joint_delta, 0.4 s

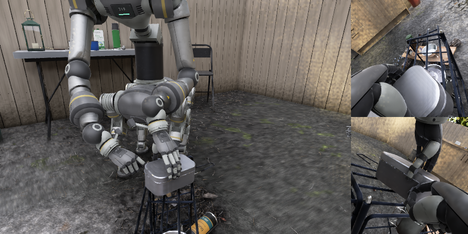R joints 80 -1 -62 42 100 -30 -75, 640 156 374, -12 37 -92, 40 87 29, 0, tips 27 65 80, 24 89 103, 5 34 54, -9 31 49, -19 31 46. L joints 48 14 -14 94 -20 -66 69, 664 246 421, 5 -6 -100, -70 -71 1, 81, tips 12 3 105, 17 -101 97, 3 -99 100, -11 -99 97, -23 -91 84. Torso joints 7. Camera 1201 412 790, -92 -20 -33, -22 98 0

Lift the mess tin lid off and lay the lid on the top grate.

R503495497496497506509500t501501500i498516493m500500499r500500501l501500501 L495503503511526499491495t498463498i501524507m501518503r501510503l500499499
